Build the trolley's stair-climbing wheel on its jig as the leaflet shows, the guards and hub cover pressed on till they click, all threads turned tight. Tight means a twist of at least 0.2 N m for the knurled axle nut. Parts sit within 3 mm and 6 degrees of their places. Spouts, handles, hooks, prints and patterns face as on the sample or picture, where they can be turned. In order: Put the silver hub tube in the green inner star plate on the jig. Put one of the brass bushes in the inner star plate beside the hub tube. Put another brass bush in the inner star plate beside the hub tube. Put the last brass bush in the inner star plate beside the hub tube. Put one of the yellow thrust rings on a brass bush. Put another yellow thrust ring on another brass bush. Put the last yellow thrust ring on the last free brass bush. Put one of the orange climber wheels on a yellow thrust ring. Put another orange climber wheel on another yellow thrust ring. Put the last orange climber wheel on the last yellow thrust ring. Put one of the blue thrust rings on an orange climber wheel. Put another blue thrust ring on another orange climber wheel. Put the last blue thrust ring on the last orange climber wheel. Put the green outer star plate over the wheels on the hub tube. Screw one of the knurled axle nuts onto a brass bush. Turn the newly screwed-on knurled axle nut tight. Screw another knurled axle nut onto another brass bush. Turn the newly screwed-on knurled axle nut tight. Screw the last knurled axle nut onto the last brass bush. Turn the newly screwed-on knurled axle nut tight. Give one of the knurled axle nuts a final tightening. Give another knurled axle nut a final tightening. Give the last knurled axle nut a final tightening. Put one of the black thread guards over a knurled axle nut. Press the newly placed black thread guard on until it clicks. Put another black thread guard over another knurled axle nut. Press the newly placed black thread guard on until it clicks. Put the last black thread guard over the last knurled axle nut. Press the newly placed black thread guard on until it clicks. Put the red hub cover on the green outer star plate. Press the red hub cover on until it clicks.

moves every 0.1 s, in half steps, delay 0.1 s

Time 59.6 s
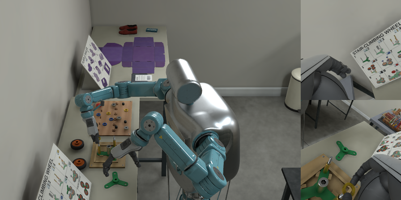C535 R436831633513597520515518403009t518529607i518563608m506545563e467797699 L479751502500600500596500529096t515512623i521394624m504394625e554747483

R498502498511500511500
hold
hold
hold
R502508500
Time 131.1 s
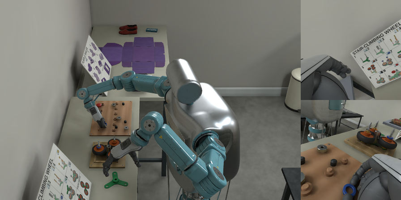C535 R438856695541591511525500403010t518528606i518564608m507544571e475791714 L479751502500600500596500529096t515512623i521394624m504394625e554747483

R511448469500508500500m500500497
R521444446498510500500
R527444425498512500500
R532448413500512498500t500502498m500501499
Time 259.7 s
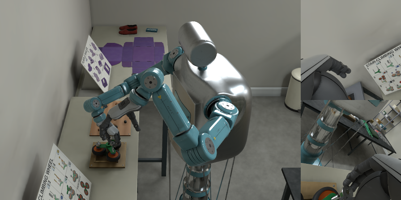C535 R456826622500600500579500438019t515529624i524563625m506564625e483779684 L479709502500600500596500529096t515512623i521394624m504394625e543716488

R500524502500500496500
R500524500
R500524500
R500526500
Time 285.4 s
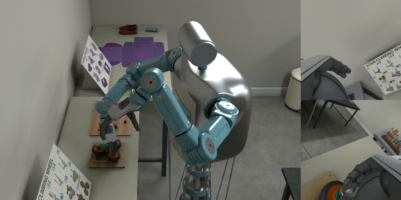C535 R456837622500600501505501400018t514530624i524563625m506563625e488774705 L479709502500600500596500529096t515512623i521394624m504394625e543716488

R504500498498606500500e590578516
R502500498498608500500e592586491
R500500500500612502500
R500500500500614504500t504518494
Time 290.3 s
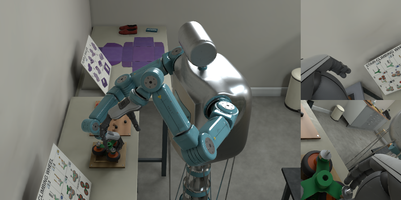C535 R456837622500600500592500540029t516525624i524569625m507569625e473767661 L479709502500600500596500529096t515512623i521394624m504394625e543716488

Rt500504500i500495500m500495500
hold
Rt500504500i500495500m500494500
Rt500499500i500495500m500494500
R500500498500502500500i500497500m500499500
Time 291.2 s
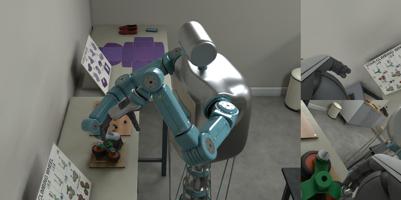C535 R456837621500600500596500527019t515529624i524563625m506563625e474768665 L479709502500600500596500529096t515512623i521394624m504394625e543716488

R502500500500610500500
R500500500498612500500e520518601
R500502500498612500500t501514496m500494497
R500502500500612500500t501516496i498492498m500493497
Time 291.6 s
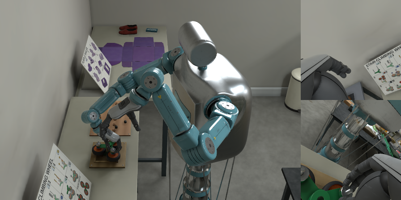C535 R456837621499600500587501450019t515529624i524563625m506563626e478772685 L479709502500600500596500529096t515512623i521394624m504394625e543716488

R500500500500612500500t501518495i498491497m499492496
R500500500500610500500e541502593
R500502500498608500500t502518494e545506576
R502502500498606500500e561532554
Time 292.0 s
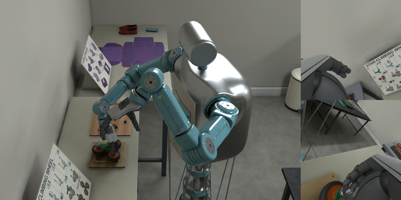C535 R456837621500600501523501403018t515529624i524562625m506563625e487774703 L479709502500600500596500529096t515512623i521394624m504394625e543716488

R502502500498602500500e571552531
R502502500500600500500
R502500498500604500500
R500500498500610500500
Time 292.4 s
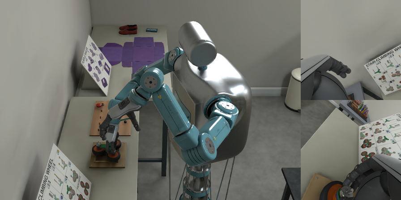C535 R457837622500600501451501413018t515530624i524563625m506563625e501785707 L479709502500600500596500529096t515512623i521394624m504394625e543716488

R500500498500614500500
R500500498500614502500
R500500500500614502500
R500500500502614500500
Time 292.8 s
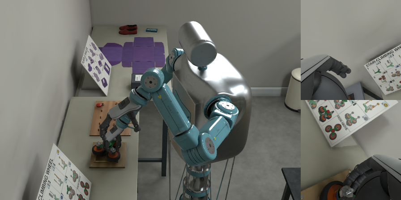C535 R456837621500600499403500476018t515529624i524563625m506563625e513799691 L479709502500600500596500529096t515512623i521394624m504394625e543716488

R500500500502614500500
R500500498502614500500
R500498498502612500500t502512497i499493498m501494498e504502373
R500498500502606500500t502513497
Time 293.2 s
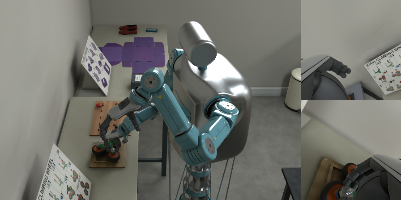C535 R456837621500600499417500556019t514529624i524563625m506563625e517804664 L479709502500600500596500529096t515512623i521394624m504394625e543716488

R502498500502570500500t503514496m500493497e504488417
R504498498502528500500t504516496i498493498m499492497
R504500500t506518495i498492497m499490496
Ri498491497
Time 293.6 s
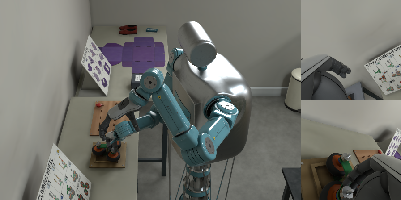C535 R456837621500600500448500585019t512529624i524562625m506564626e518802653 L479709502500600500596500529096t515512623i521394624m504394625e543716488

Rt505515496i499493498m500491497
Rt502506499i500497499m500497499
Rt500499500i500501500m500501500
R500500500t500499500i500502500
R500498500t500498500i499502500m499502500
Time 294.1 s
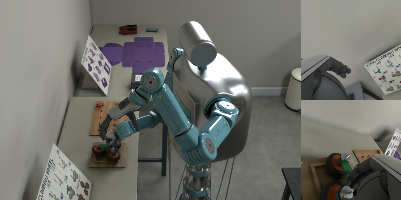C535 R457837621500600501447500585022t512527624i524564625m507566626e518802653 L479709502500600500596500529096t515512623i521394624m504394625e543716488

R500484500t500498500i499502500m500502500e511502485
R500476500t500496500i500504500m500504500e518500478
R500482500t501497500i500504500e511500485
Rt502499500
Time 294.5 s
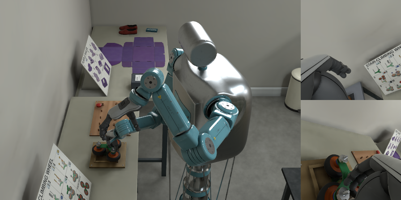C535 R457834621500600500447500585029t512524624i524568625m507569626e520803651 L479709502500600500596500529096t515512623i521394624m504394625e543716488

Rm500500499
Rt502501500
hold
Rt501497501i500505501m500497499
Rt501486502i498516502m499485488
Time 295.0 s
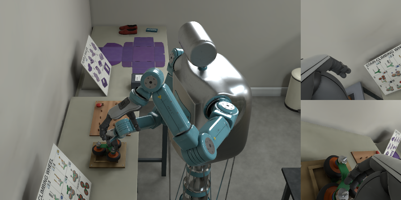C535 R457834621500600500447500585030t514524624i524570626m507569625e520803650 L479709502500600500596500529096t515512623i521394624m504394625e543716488

Rt501474501i495528501m499476471
Rt501469499i495530498m499478460
Rt500475497i494521496m501491465
Ri495510497m501498481
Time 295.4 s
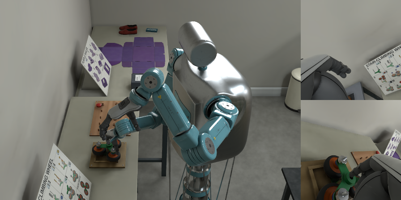C535 R456834622500600500447500585065t515493625i519602625m506543585e520803650 L479709502500600500596500529096t515512623i521394624m504394625e543716488

Rm501498492
Rm500499495
Rt500502501i499498501
R500496502495490507500t500508502i500492502e504506526
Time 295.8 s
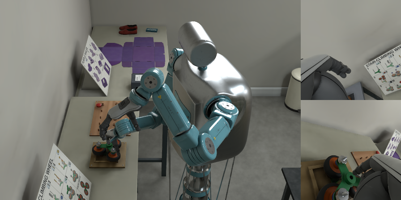C535 R456834622500600500447500585071t515488623i515605624m506543575e520803650 L479709502500600500596500529096t515512623i521394624m504394625e543716488

R502490504489478515500t500511501i500489501e507514554
R505488506488472517500t500513501i500489501e514516565
R503486508485470515500i500493499
R501486512485470515500i500492499
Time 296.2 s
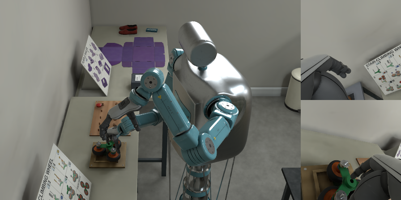C535 R456831622490599491432500574050t515502626i515591626m506543574e523805663 L479709502500600500596500529096t515512623i521394624m504394625e543716488

R502488516485470513500t500503498i500490499
R502490520483470514500t500507499i500489500
R500490524481472514500t500510500i500487500
R501492528481472512500t500511500i500488500
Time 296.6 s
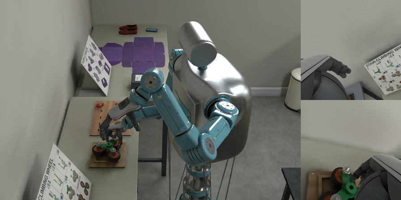C535 R456828626483596476418500557037t515509624i515578625m506543574e528806678 L479709502500600500596500529096t515512623i521394624m504394625e543716488

R499494528481470510500t500511500i500495500
R499498530481470510500t500509500i500496500e517478597
R499500532481470510500t500498500
R499500534481472508500t501503499i501491498m500500499
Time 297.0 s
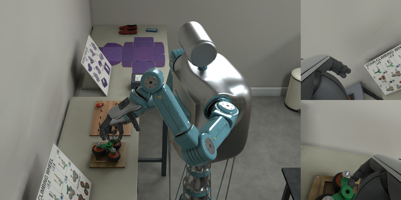C535 R456827632483590459407500538023t515519625i515572625m506543574e533802698 L479709502500600500596500529096t515512623i521394624m504394625e543716488

R499500532478472506500t500503500i500499500m500501500
R497502530478470506500t500505500
R497504528478470504500t500501500m500500501
R496506526478470504500t501507499i501493499m500500499
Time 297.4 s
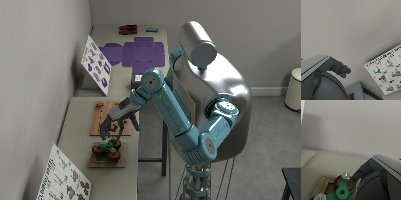C535 R456828637490582443401500517021t515521624i515570625m506544574e534792716 L479709502500600500596500529096t515512623i521394624m504394625e543716488

R496506524478470502500t500502500i499500500m500499500
R498506522478470500500t500506499i500495499m500500499
R498506518478472500500t499499500i499504500m500500501
R497504514480476500500
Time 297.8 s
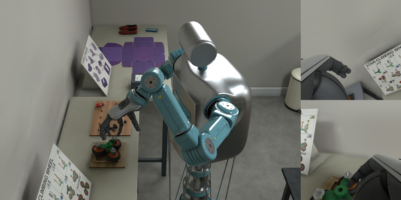C535 R456829642504572430400500495014t515526624i515567625m506543574e526777729 L479709502500600500596500529096t515512623i521394624m504394625e543716488

R497502510484480498500
R498502502486482497500
R497504506488486499500
R497506506490488499500
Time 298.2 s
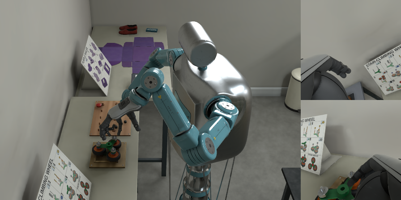C535 R456829643514564424402499482018t515524624i515570625m506543574e512763732 L479709502500600500596500529096t515512623i521394624m504394625e543716488

R499506508492490497500
R497504510494490497500
R499504508494490497500
R501506506494488497500
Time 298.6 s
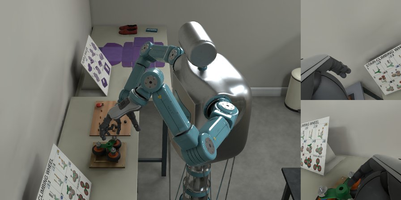C535 R455829645520559422403499475018t515524624i515570625m506543574e502756731 L479709502500600500596500529096t515512623i521394624m504394625e543716488

R504516502
R502528500
R502532498500498500500
R500528498
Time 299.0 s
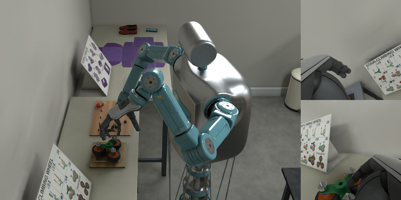C535 R456834645524557421404500471018t515524624i515570625m506543574e500758728 L479709502500600500596500529096t515512623i521394624m504394625e543716488

R500522500
R502518500
R500510500
hold
